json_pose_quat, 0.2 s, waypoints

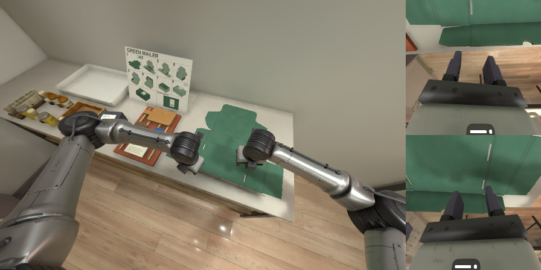R 474 -83 934, 6 0 -100, 20 -98 1, 46. L 383 123 944, 2 0 -100, -27 -96 -1, 46. Base. Head 18 58. Camera 226 21 1471, 50 16 -85, 31 -95 0
{"right": {"position": [0.474, -0.083, 0.934], "rotation": [0.002, 0.995, 0.098, 0.032], "gripper": 0.046}, "left": {"position": [0.383, 0.123, 0.944], "rotation": [0.004, -0.991, 0.136, -0.011], "gripper": 0.046}, "base": [0.000, 0.000, 0.000], "head": [0.315, 1.012]}

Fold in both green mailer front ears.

{"right": {"position": [0.447, -0.103, 0.931], "rotation": [0.006, 0.994, -0.085, 0.061]}, "left": {"position": [0.385, 0.141, 0.941], "rotation": [0.000, -0.999, -0.047, -0.027]}}
